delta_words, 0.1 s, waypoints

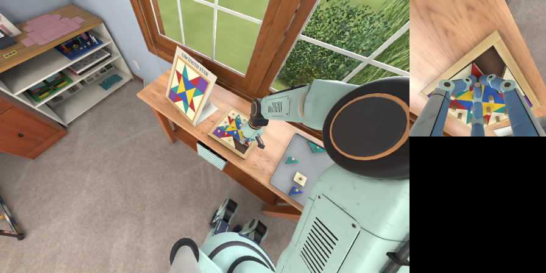R 211 638 297, 1 100 -1, -97 1 26, 7, tips 0 -11 146, 10 6 146, -10 6 146. Base. Camera 689, 0 90 44, 100 0 0

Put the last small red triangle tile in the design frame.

R down 9 away 3 tipaway 0 close 7t500507496i492495496m508496496 B500500500
